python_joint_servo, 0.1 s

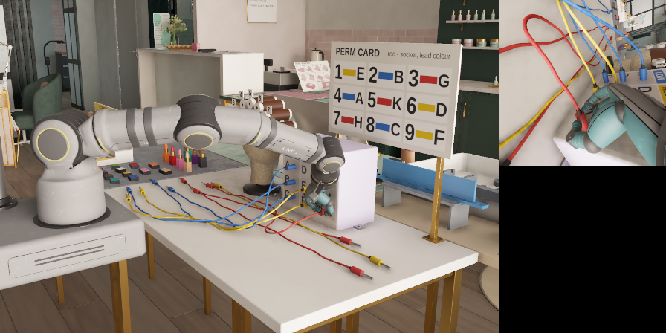R joints -139 -78 -133 49 -6 54 -126, 645 -107 41, 46 -8 -88, 1 100 -8, 10, tips 17 24 90, 15 55 92, 6 37 53. Torso joints 579. Base. Camera -204 -1055 486, 53 81 -25, 83 -55 0
arm.servo_j([-2.434, -1.353, -2.325, 0.860, -0.099, 0.941, -2.205])
arm.gripper.move(0.010)
arm.move_thumb(0.017, 0.024, 0.090)
arm.move_index(0.015, 0.055, 0.092)
arm.move_middle(0.006, 0.037, 0.053)
torso.move(0.579)
base.move(0.000, 0.000, 0.000)

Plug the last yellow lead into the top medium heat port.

arm.servo_j([-2.435, -1.355, -2.325, 0.857, -0.099, 0.943, -2.205])
arm.gripper.move(0.012)
arm.move_thumb(0.016, 0.022, 0.090)
arm.move_index(0.014, 0.056, 0.092)
arm.move_middle(0.006, 0.036, 0.060)
